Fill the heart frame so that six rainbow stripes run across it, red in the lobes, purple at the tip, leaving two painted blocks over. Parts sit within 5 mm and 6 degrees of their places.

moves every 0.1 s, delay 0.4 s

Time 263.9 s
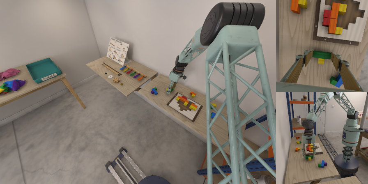C547 R590684429500600500431500428081e574520342

R520496456499536500500
R522499452499539501500
R524500450498541501500
R524500450498541500500
R524500451498541500500
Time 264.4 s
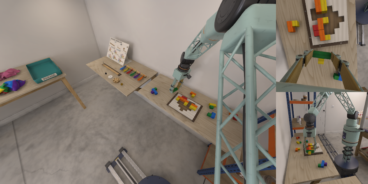C547 R597674415500600502408501460081e578506333

R523499451498540500500
R523500453498539500500
R519502459498533500500
R515503468498526500500
R509506480498516500500
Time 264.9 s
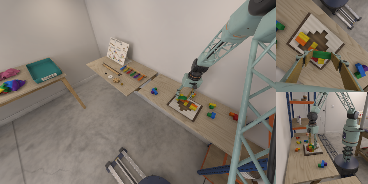C547 R609674390500600502405499532081e587495321

R505509491498508500500
R502509498
hold
hold
hold
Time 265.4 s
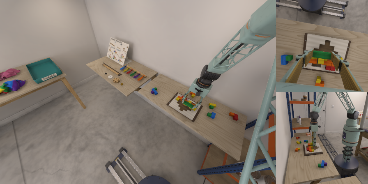C547 R616676376499600501426499567081e593492316

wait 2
R500501499500501500500
R500502499
R500504499
R500505500
R500506500
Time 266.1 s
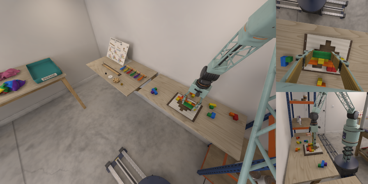C547 R616677376500600500426500568081e593493317

R500506500
R500506500
R500506500
R500506500
R500506500
